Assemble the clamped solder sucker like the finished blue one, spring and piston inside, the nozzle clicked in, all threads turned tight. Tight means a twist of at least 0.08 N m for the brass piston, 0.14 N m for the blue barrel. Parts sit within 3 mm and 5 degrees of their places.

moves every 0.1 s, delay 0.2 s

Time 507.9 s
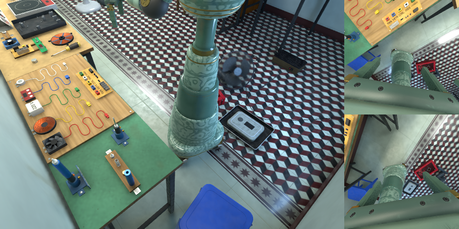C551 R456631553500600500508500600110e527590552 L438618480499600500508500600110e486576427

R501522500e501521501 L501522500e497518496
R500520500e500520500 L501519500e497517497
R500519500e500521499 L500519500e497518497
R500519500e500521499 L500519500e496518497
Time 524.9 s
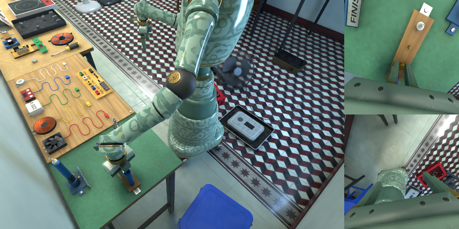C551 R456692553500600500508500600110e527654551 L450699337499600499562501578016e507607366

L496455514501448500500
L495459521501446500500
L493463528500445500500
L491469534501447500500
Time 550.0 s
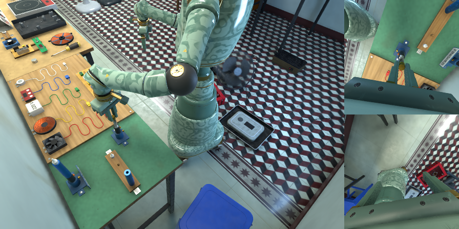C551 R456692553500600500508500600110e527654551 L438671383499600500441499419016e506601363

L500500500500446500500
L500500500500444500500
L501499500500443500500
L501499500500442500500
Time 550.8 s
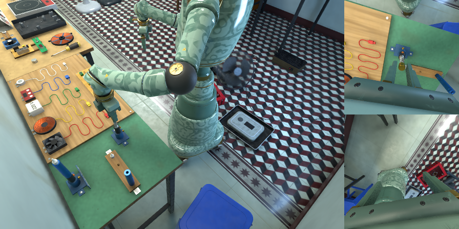C551 R456692553500600500508500600110e527654551 L438671383499600500574501432025e506600363

L500500500500443500500
L501500500500442500500
L501499500500443500500
L500499501500444500500
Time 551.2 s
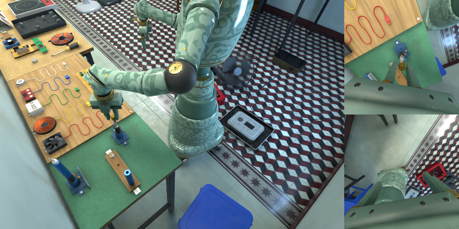C551 R456692553500600500508500600110e527654551 L438671383499600500600501510025e505599363

L500500501500443500500
L500500500500443500500
L500499500500443500500
L500499500500443500500
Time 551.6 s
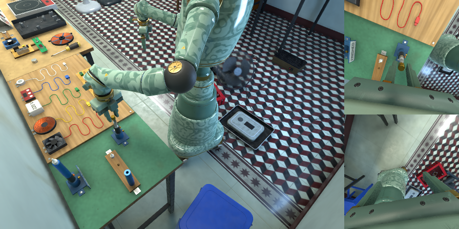C551 R456692553500600500508500600110e527654551 L438671383499600500560501580025e505598363

L501500500500442500500
L501500500500443500500
L500499500500443500500
L500499500500443500500
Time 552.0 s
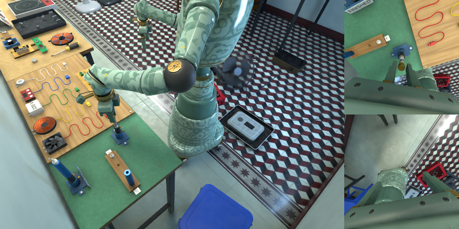C551 R456692553500600500508500600110e527654551 L438671383499600500480500598025e505597363

L500500500500443500500
L500500500500443500500
L500499500500442500500
L501499500500447500500
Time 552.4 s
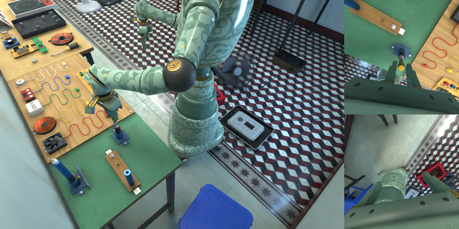C551 R456692553500600500508500600110e527654551 L438671383499600500414499551025e505597363

L501500501500467500500
L500500501500488500500
hold
hold
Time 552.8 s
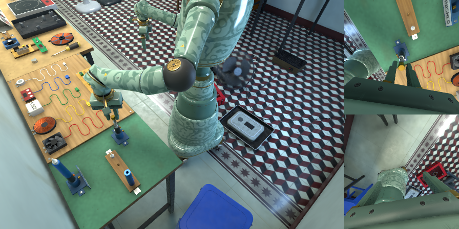C551 R456692553500600500508500600110e527654551 L438671383499600500400499492025e505596362

L501499500500507500475
L501499500500516500500
L500500500500533500500
L500500500500548500500
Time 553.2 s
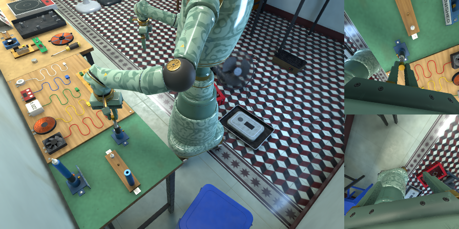C551 R456692553500600500508500600110e527654551 L438671384499600500400499499016e504596362

L500500500500555500500
L499500500500556500500
L499500500500557500500
L499500500501556500500
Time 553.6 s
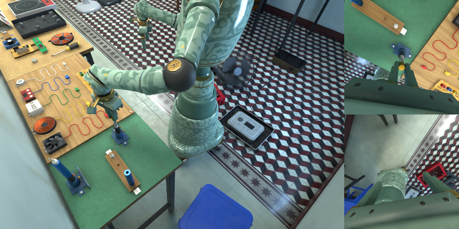C551 R456692553500600500508500600110e527654551 L438671383500600500422500563016e505597363

L499500500501557500500
L499500500500556500500
L499500500500557501500
L499500501501556500500
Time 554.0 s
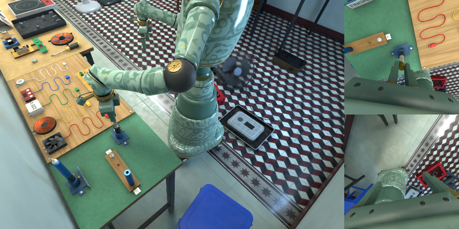C551 R456692553500600500508500600110e527654551 L438671383500600500494500600016e505597363

L499500501500557500500
L499500501501557500500
L499500501501557500500
L499500501501556501500
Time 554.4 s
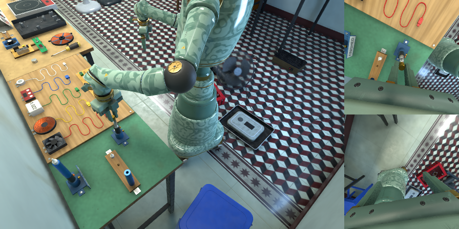C551 R456692553500600500508500600110e527654551 L438671383500600499570501572016e505598363

L499500501501557500500
L500500501500557500500e503505501
L500500501500556500500
L500500501501552500500
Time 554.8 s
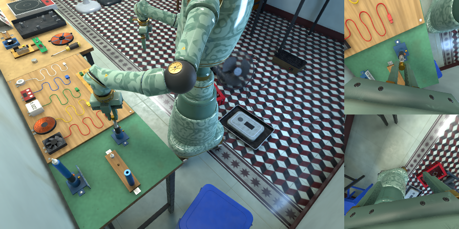C551 R456692553500600500508500600110e527654551 L438671383500600500600500497016e505599363

L500500501501534500500
hold
hold
hold
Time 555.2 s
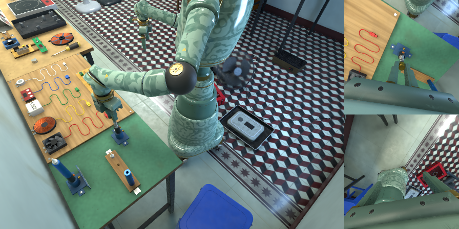C551 R456692553500600500508500600110e527654551 L438671383499600500581500441016e506600363

L500500501500512500500
L500500501500522500500
L500500501500517500500
hold
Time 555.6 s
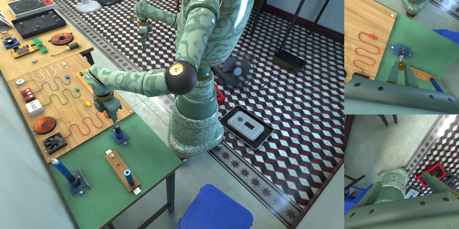C551 R456692553500600500508500600110e527654551 L438671383499600500574500432016e506600363

hold
L500500501500512500500
L500500501500522500500
L500500501501517500500
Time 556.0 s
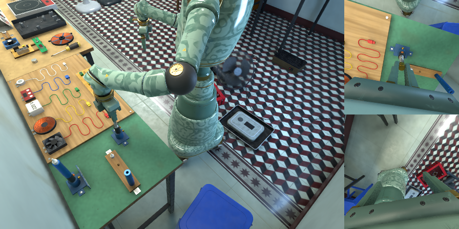C551 R456692553500600500508500600110e527654551 L438671383499600500566500424016e506600363

hold
hold
hold
L500500500500501500528
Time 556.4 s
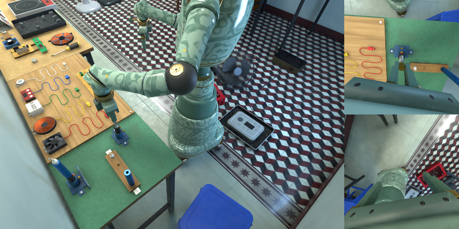C551 R456692553500600500508500600110e527654551 L438671383500600500550500413016e506600363

hold
hold
hold
L500496500
L500489500
